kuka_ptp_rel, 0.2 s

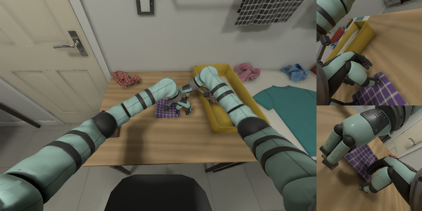R joints 54 28 -26 63 106 -96 -37, 570 -130 25, 1 3 -100, 4 100 3, 41, tips 12 13 105, 18 66 105, 3 66 105. L joints 64 5 -47 65 88 -81 -15, 482 -129 26, 1 4 -100, 3 100 4, 39, tips 12 -14 105, 18 -66 106, 3 -66 105. Torso joints 235. Base. Head 0 46. Camera 144 -1 551, 59 0 -81, 0 -100 0

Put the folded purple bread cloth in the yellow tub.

R: PTP_REL {A1 0.64, A2 0.06, A3 -0.78, A4 -0.62, A5 -0.34, A6 -0.72, A7 0.83}
R: GRIP(43.7)
L: PTP_REL {A1 -0.69, A2 -0.20, A3 0.53, A4 -0.24, A5 -0.11, A6 1.41, A7 -1.65}
L: GRIP(43.4)
